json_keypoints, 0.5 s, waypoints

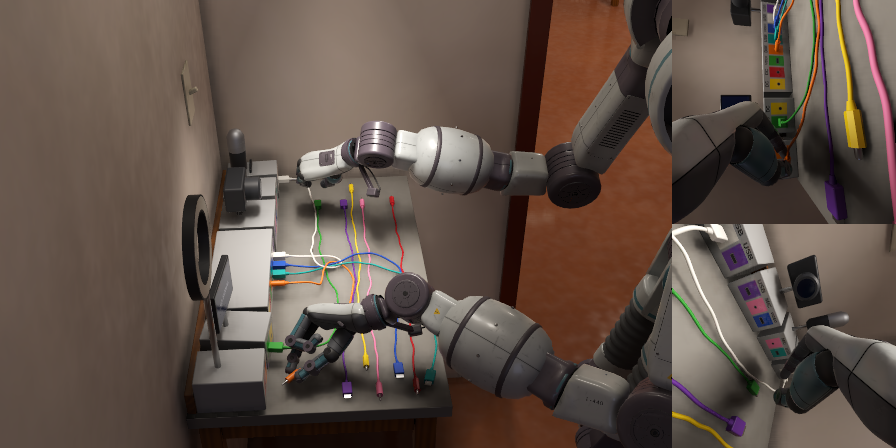R 748 -304 77, 26 -60 -76, 96 25 13, 8, tips 21 38 153, 24 78 155, 9 54 93. L 649 280 45, 48 65 -58, -84 53 -10, 0, tips 19 -44 153, 25 -70 155, 9 -55 81. Base. Camera 327 1274 1084, 19 -80 -57, -98 -21 -4
{"right": {"points": [716.9, -232.0, 167.9, 734.2, -307.7, 75.3, 761.3, -300.8, 79.0], "thumb": [21.0, 37.6, 153.5], "index": [23.5, 78.3, 154.8], "middle": [8.8, 54.1, 93.0]}, "left": {"points": [590.7, 201.7, 114.4, 640.4, 285.6, 43.7, 657.2, 275.0, 45.7], "thumb": [19.4, -43.6, 153.3], "index": [24.8, -69.8, 155.1], "middle": [9.0, -55.0, 81.2]}, "base": [0.0, 0.0, 0.000]}

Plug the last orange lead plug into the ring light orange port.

{"right": {"points": [717.0, -231.4, 167.3, 734.3, -307.1, 74.8, 761.1, -300.3, 78.4], "thumb": [20.9, 38.1, 152.7], "index": [23.5, 78.5, 154.8], "middle": [8.8, 54.2, 93.1]}, "left": {"points": [579.9, 219.1, 140.4, 640.1, 285.0, 59.6, 652.9, 269.5, 59.0], "thumb": [20.8, -55.0, 150.2], "index": [26.3, -59.7, 152.3], "middle": [8.5, -56.1, 79.2]}, "base": [0.1, 0.1, 0.000]}
